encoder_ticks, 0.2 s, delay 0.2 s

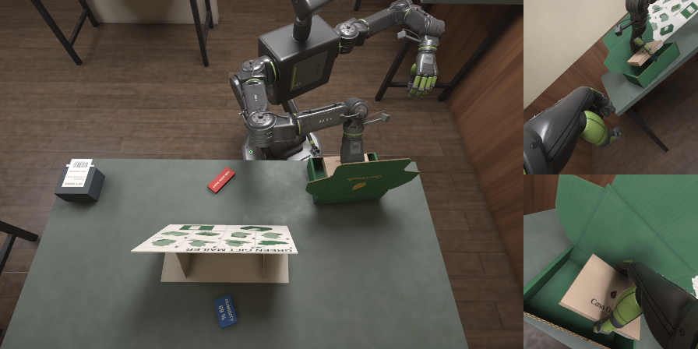R joints 105 27 -90 101 68 -100 95, 518 -100 892, -1 -1 -100, 90 -43 0, 96, tips 15 -9 123, 21 112 119, 4 111 123, -13 112 119, -28 105 102. L joints 87 95 -61 125 113 -55 -7, 385 286 953, 25 -22 -94, -72 61 -34, 31, tips 15 -24 124, 21 -70 125, 4 -70 125, -13 -70 121, -27 -72 109. Torso joints 225. Base. Camera 769 -614 1763, -39 24 -89, 50 86 1
3246,2355,1026,3197,2822,913,3129,96,15,-9,123,21,112,119,4,111,123,-13,112,119,-28,105,102,3039,3124,1353,3474,3330,1428,1965,31,15,-24,124,21,-70,125,4,-70,125,-13,-70,121,-27,-72,109,225,0,0,2048

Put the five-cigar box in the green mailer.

3236,2342,1023,3175,2810,925,3124,91,13,7,125,21,107,121,4,100,125,-13,106,121,-28,106,101,3039,3123,1353,3474,3331,1427,1964,31,15,-24,124,21,-70,125,4,-70,125,-13,-70,121,-27,-72,109,226,0,0,2048
